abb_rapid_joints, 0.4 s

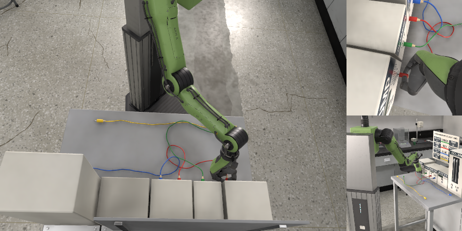R joints 31 15 63 -81 155, 621 -352 45, 72 0 -70, -63 -41 -65, 1, tips 16 35 106, 18 56 109, 6 45 62, -10 43 56. Torso joints 808. Base. Camera 546 -714 1008, -24 40 -88, 76 65 9
MoveAbsJ [30.5,14.9,62.7,-81.4,155.0], vmax, fine, tool0;
g_MoveTo 1.2;
Set_thumb [16.0,34.6,106.1];
Set_index [18.4,56.3,108.9];
Set_middle [6.3,45.4,62.3];
Set_ring [-9.9,42.7,55.8];
Set_torso [807.9];
Set_base [0.0,0.0,0.0];

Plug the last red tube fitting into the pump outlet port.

MoveAbsJ [30.3,14.8,63.2,-81.7,155.2], vmax, fine, tool0;
g_MoveTo 5.1;
Set_thumb [15.9,31.4,106.4];
Set_index [17.4,59.2,109.1];
Set_middle [6.3,45.5,62.2];
Set_ring [-9.9,42.2,56.1];
Set_base [0.1,0.0,-0.1];
